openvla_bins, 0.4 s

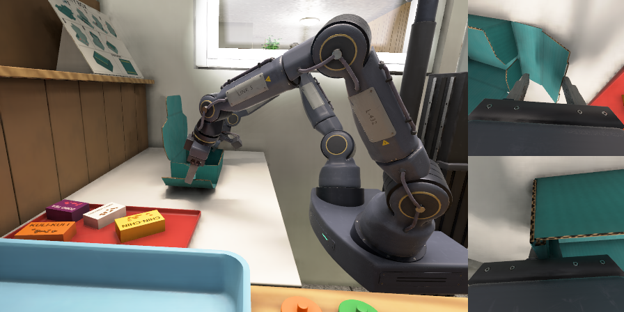R -139 16 1127, -57 79 23, -4 25 -97, 9. L -124 47 787, -36 76 53, -10 54 -84, 61. Base. Camera 323, 3 -97 -25

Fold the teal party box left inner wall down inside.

128 128 128 128 128 128 10 130 86 157 113 127 128 140 128 128 128
